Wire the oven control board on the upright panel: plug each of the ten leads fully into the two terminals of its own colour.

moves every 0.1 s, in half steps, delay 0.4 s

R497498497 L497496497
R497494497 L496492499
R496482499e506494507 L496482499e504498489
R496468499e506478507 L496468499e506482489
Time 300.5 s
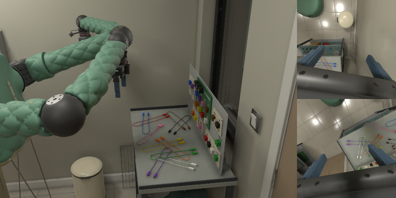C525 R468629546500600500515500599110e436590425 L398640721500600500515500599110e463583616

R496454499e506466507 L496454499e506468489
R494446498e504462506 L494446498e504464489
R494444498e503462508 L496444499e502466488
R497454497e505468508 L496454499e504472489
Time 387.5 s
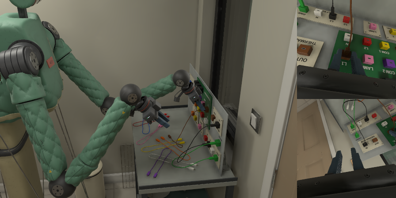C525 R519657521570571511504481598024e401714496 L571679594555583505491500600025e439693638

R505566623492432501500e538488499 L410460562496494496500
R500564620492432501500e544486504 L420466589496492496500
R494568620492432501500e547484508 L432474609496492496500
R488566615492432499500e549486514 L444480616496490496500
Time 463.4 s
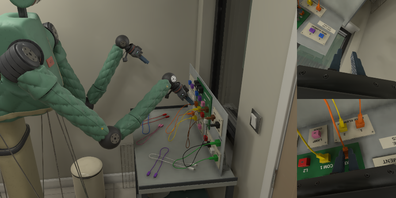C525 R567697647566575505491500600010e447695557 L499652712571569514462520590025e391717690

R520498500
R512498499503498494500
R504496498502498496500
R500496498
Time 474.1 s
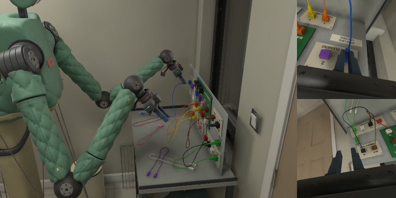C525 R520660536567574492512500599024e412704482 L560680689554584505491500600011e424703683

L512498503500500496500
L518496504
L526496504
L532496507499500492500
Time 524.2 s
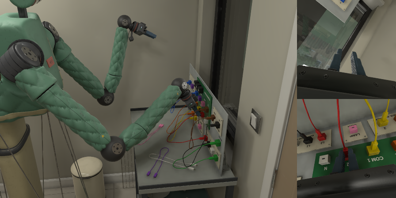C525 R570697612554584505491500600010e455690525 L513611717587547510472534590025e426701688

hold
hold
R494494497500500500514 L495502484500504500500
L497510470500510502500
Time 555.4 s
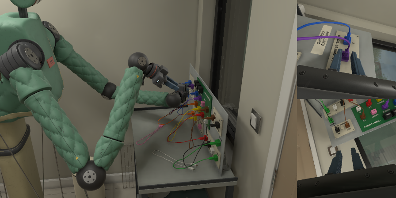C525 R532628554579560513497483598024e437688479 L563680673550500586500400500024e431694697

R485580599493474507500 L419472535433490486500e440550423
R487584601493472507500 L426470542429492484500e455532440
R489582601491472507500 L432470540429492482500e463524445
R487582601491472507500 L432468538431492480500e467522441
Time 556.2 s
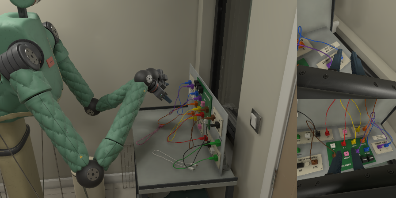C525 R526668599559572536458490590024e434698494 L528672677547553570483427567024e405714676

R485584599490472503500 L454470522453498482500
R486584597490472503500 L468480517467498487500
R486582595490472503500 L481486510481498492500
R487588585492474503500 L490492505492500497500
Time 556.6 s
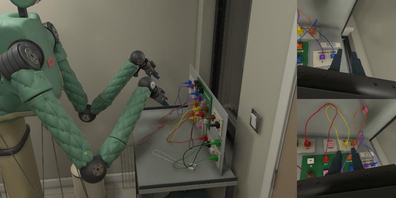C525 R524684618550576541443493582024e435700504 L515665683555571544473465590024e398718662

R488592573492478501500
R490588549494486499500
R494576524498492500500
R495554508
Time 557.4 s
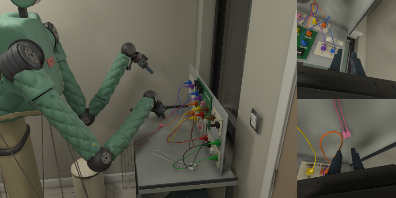C525 R520725653531584545418500558024e438703522 L506660688564574520470500596024e398718652

hold
hold
R498496498
R499496494 L496496496
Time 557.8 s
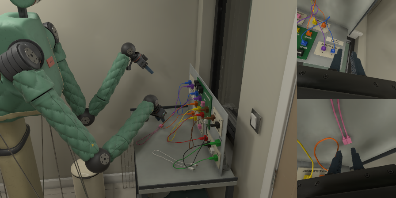C525 R519729653531584545418500557024e437703523 L506660688564574520470500595024e398718652

hold
hold
R498498498
hold
hold
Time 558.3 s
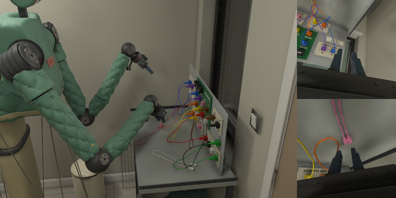C525 R520729653531584545418500557024e437703522 L506660687564574520470500595024e398718652

R498496500
R498498500
R500502502
R500510504500498500500
R501520506
R503530508498496500500
R503534508
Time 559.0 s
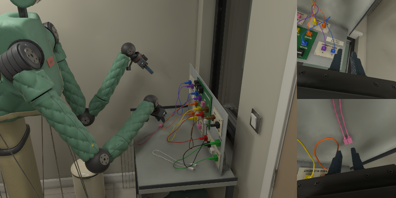C525 R520729652531584545418500557024e436703522 L506660687564574520470500595024e398718652

R501530506
R498522502
R498512500 L498496498
hold
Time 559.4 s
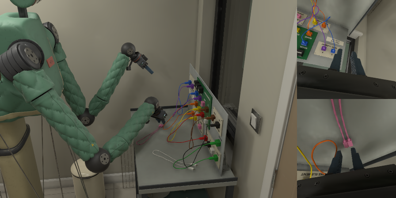C525 R520733654531584545417500556024e436704524 L506660687564574520470500595024e398718652

hold
R498498500
R498486500500500500500
R500470502
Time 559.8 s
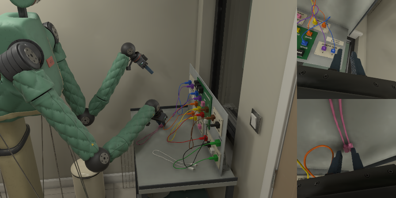C525 R521738655530584545417500556024e436704525 L506659687564574520470500596024e398718652

R503462506
R510472519
R518488530498500500500
R519502534
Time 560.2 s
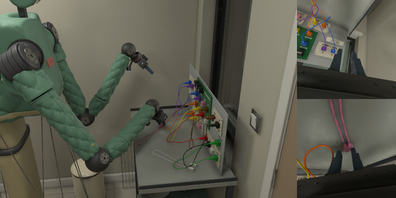C525 R521737655530584546417499556024e436704525 L506660687564574520470500595024e398718652

R518512530
R510524519
R500532500
R488526481
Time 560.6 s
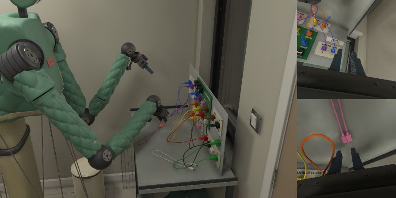C525 R524732659530584545417500556024e439702529 L506659687564574520470500595024e398718652

R479510468
R475502464
R477500468
R484498475
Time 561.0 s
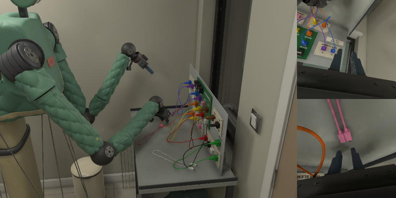C525 R526738663530584545417500555024e440702533 L506660687564574520470500596024e398718652

R491498485
R495498494
hold
hold
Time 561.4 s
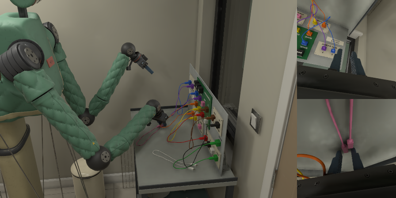C525 R522740657530584545417500556024e436704527 L506659687564574520470500595024e398718652

hold
R496498500500500500476
hold
hold
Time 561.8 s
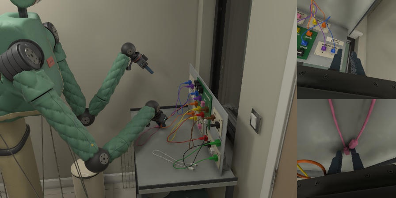C525 R521740655530584545417500556024e435705525 L506660687564574520470500595024e398718652

hold
hold
hold
R503496508
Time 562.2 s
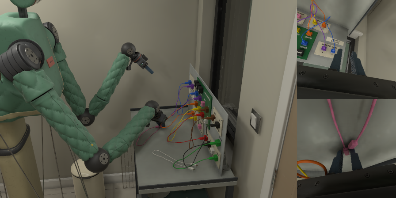C525 R521740655530584545417500556011e435705525 L506660687564574520470500595024e398718652

R504492518e518490520
R499476530
R493454532
R495424514500506500500
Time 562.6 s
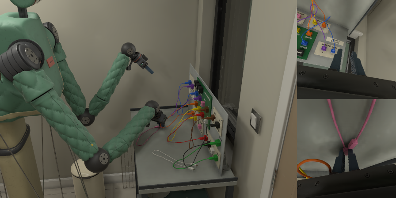C525 R521740655530584545417500556011e435705525 L506660687564574520470500595024e398718652

R506408480500518500500
R527424440500536500500
R548452408500554500500
R563474395500564500500
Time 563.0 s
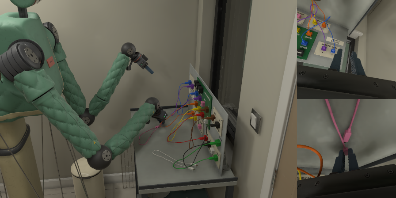C525 R521735660530584545417500556011e438703529 L506660687564574520470500595024e398718652

R567480395500566500500
R571482394498566500500
R571488398498564500500
R579504423498550498500e519490518
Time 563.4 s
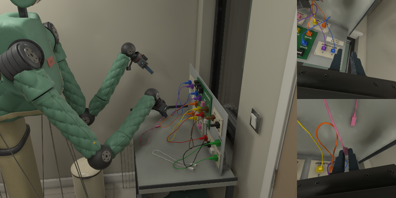C525 R525721652538584538429500571011e438703527 L506660687564574520470500596024e398718652

R589518449498534498500e534480523
R584522477500518500500e542476530
R571518496500506500500
R548510504
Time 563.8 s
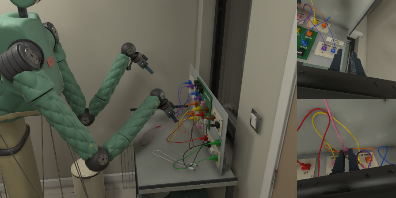C525 R542717628552585514475500597011e435705527 L506660687564574520470500595024e398718652

R528500502
R512496501
hold
R498496498
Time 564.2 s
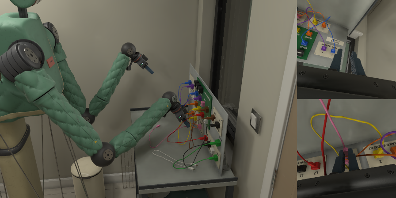C525 R560722621553585505491500600011e442701532 L506660687564574520470500595024e398718652

hold
hold
hold
hold
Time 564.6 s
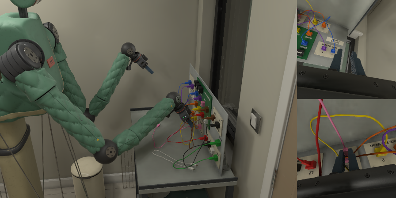C525 R564722622554584505491500600011e444699533 L506660687564574520470500596024e398718652

hold
hold
hold
hold
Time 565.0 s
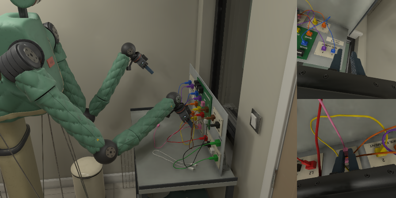C525 R564722622553584505491500600011e444699533 L506660687564574520470500595024e398718652

R490498499500500502500
R478498498499500506500
R460498495499500512500
R444500493498500520500
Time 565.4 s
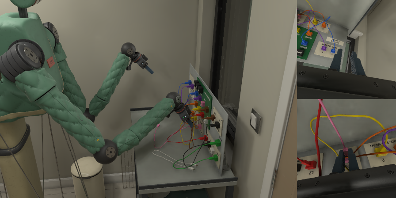C525 R564722622554584505491500600011e444699533 L506660687564574520470500595024e398718652

R424504491497500534500
R410508492496500546500
R414508493496500550500
R428506494496500546500
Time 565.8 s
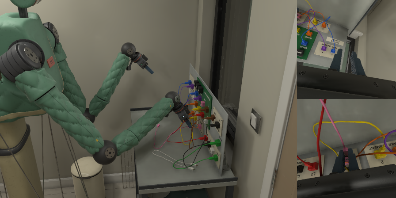C525 R559722621550587504491500600011e443700533 L506660687564574520470500595024e398718652

R450504494495500534500
R468502497496500522500e511490515
R484498499499500510500e511490507
hold
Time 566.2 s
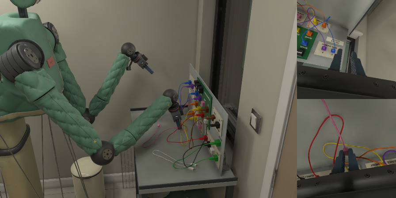C525 R543724620522597502491500600010e440702535 L506660687564574520470500595024e398718652

hold
hold
R494498497500494500500
R490500495500486500500
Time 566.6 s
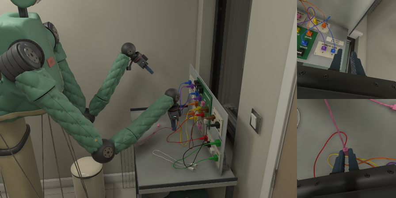C525 R535725619505600500491501600010e441702538 L506660687564574520470500595024e398718652

R483502488500474500500
R475504484500460500500
R466506481500448500500
R462506481502440500500
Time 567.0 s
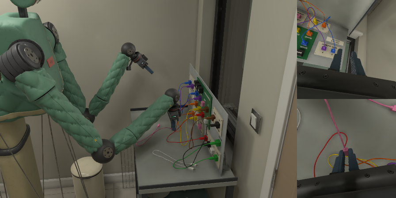C525 R535725619505600500489500599010e441702537 L506660687564574520470500595024e398718652

R464506481502442502500
R469504483500452502500
R479502488500468500500
R486500495500480500500
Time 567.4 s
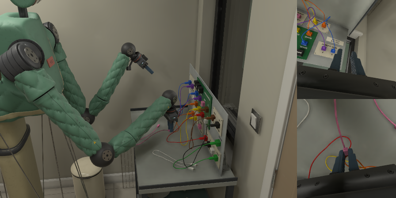C525 R530726616505600501462501592010e440702529 L506660687564574520470500596024e398718652

R492498497
hold
hold
hold
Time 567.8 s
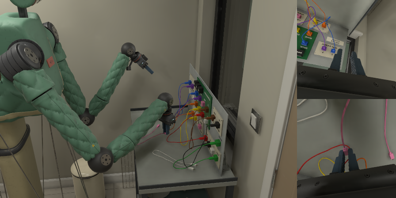C525 R524728613504600503432500573011e440700519 L506660687564574520470500595024e398718652

hold
R498490502502504496500
R500482504506510495500
R501468508511520489500
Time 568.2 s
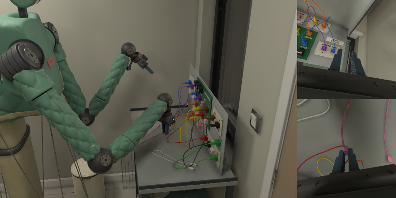C525 R523728613503600503429500570010e440700518 L506660687564574520470500595024e398718652

R503456512514530481500
R511448517516540473500
R524446520519548469500
R550462522517552465500
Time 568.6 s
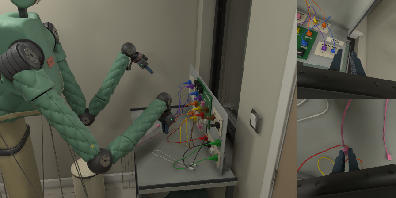C525 R523727613505600505432500573011e439701518 L506660687564574520470500596024e398718652

R576484523513552463500
R591504518509544467500
R593514514504534472500
R588520508502520482500e533482535
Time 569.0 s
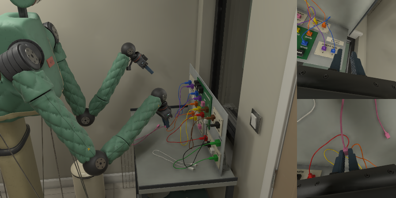C525 R526717617525596513455500590011e433705520 L506659687564574520470500595024e398718652

R582524505501508492500
R570520500500502496500
R552516500
R536508499500500500500
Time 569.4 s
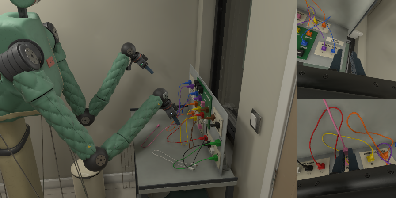C525 R545716621550586507487500599011e433706530 L506660687564574520470500595024e398718652

R522502500
hold
hold
hold
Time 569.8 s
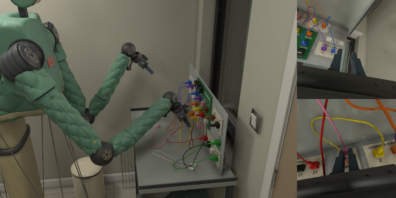C525 R561721622554584505491500600011e440702535 L506660687564574520470500595024e398718652

hold
hold
hold
R503496492
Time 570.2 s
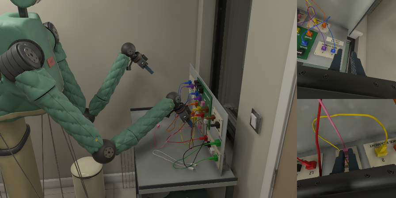C525 R564722622554584505491500600011e442701536 L506660687564574520470500595024e398718652

R505496488
R505496490
R504496496
R508496499
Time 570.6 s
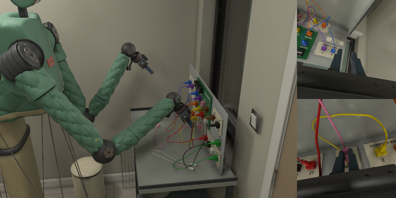C525 R564722622554584505491500600011e442701536 L506660687564574520470500595024e398718652

R508498501
R508500499
R510500499500500498500
R510498499
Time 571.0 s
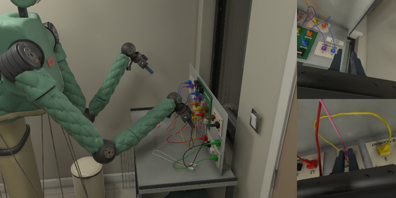C525 R565722620554584505491500600011e443700535 L506660687564574520470500595024e398718652

R510498501
hold
hold
hold
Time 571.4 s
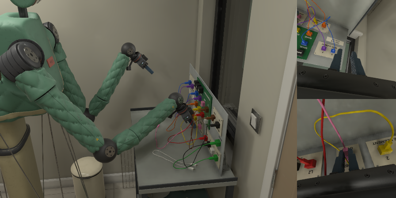C525 R567722620554584505491500600011e444700536 L506660687564574520470500595024e398718652

R510496499
R514496499
R518496502500500498500
R522496502500500496500
